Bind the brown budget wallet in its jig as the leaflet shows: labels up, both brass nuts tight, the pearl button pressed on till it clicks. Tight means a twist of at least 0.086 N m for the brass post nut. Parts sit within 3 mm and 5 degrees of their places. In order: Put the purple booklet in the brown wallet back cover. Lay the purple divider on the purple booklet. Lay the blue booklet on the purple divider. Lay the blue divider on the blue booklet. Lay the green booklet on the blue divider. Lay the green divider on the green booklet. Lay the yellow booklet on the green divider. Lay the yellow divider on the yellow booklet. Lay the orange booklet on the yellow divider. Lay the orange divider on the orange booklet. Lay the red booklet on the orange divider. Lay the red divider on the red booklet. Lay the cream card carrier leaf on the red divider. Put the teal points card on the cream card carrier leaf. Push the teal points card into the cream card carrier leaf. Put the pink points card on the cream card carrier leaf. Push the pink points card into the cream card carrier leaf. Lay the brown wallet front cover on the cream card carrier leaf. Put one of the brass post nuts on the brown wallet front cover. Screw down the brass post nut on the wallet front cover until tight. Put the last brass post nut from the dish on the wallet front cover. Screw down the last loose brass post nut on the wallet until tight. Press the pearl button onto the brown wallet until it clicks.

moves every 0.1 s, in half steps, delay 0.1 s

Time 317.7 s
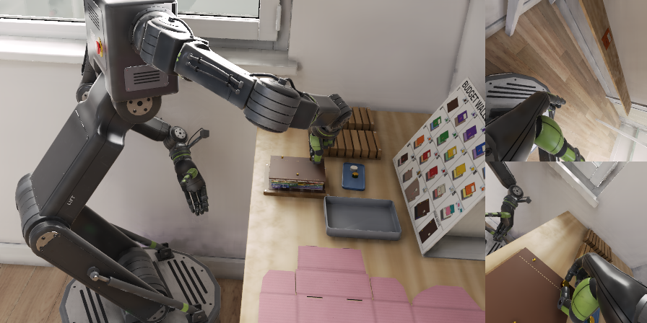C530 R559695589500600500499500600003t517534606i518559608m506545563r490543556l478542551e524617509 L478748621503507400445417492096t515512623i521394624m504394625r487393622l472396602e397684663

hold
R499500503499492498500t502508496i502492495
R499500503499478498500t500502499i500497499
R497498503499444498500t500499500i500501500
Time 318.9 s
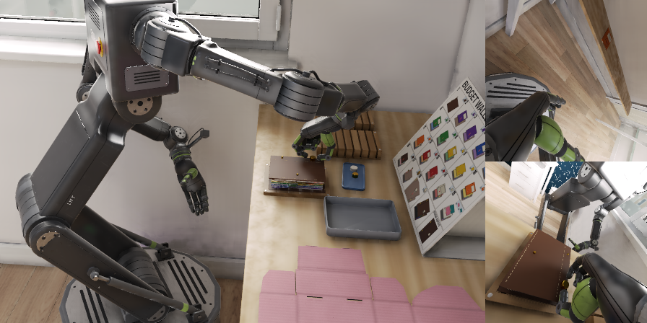C530 R558695590500600502402500518012t517528607i517566608m506544570r490541561l478540555e540623535 L478748622503507400446416492096t515512623i521394624m504394625r487393622l472396602e397684663

R497498499497392497500m500500502l500500502
R497498499499392496500r500500501e513484544
R498496501499392496500r500500501e512470536
R498496501499392498500e512452530
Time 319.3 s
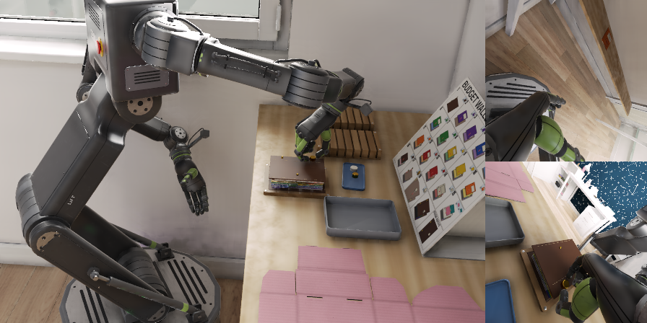C530 R558695590500600501419500441012t517528607i517566608m506544574r490540565l479539559e544622547 L478748622503507400446416492096t515512623i521394624m504394625r487393622l472396602e397684663

R497498499497392499500
R499498496499392498500
R499498496499392498500e500470489
R500498496499392498500
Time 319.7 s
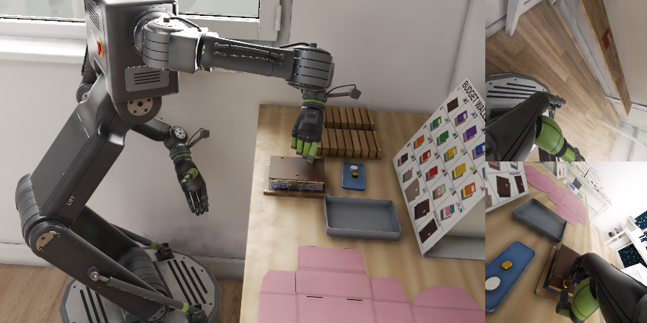C530 R558695589500600501487501401012t517528607i517566608m506544574r490540566l479539559e545614550 L478748622503507400446416492096t515512623i521394624m504394625r487393622l472396602e397684663

R499496498499392498500
R499498498499394498500e491484450
R502498499499394498500
R502498499500392500500e473496418
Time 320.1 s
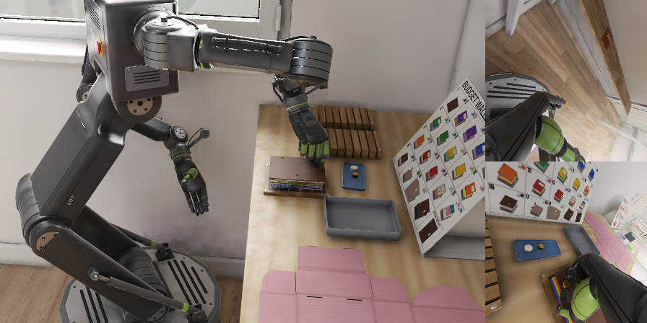C530 R558695589500600500571500429012t517528607i517566608m506544574r490540566l479539559e543608540 L478748622503507400446416492096t515512623i521394624m504394625r487393622l472396602e397684663

R501498502500392500500e462510399
R500500500500394500500e444522389 Le498502501
R502500499502394499500e432522389
R504498499501392497500e428516402
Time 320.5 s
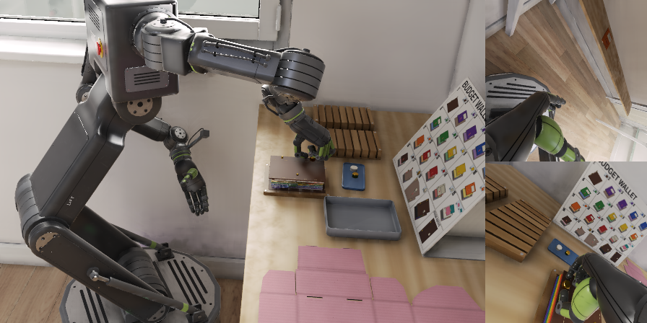C530 R558695589499600500600501493012t517528607i517566608m506544574r490540566l479539559e536610524 L478748622503507400446416492096t515512623i521394624m504394625r487393622l472396602e397685663

R504498500501400497500
R504498500501438497500
R505496502504478499500
R503498501
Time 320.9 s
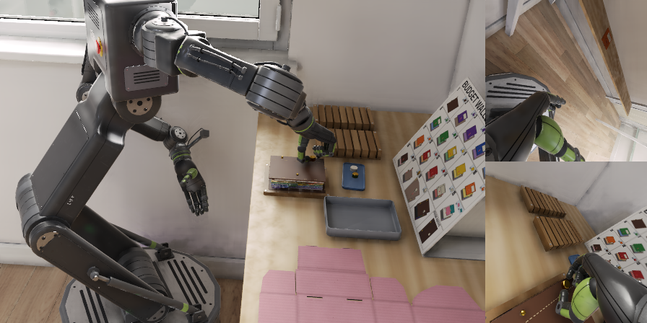C530 R558695589501600499582500557012t517528607i517566608m506544574r490540566l479539559e525610509 L478748621503507400445417492096t515512623i521394624m504394625r487393622l472396602e397684663

hold
hold
hold
R501498502500504500500t500505500i500495500
R499498503498508501500
